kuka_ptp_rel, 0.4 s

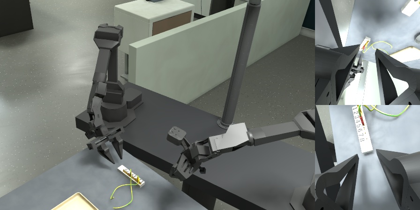R joints 24 -1 135 56 37 82, 330 -240 891, 11 59 -80, 98 -19 -1, 34. L joints 52 19 85 26 50 -47, 341 7 984, 2 -56 -83, 100 5 -1, 30. Camera 1026 316 1746, -72 -41 -56, -53 85 6

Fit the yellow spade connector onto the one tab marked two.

R: PTP_REL {A1 -6.80, A2 -10.77, A3 -0.88, A4 -10.41, A5 11.10, A6 8.98}
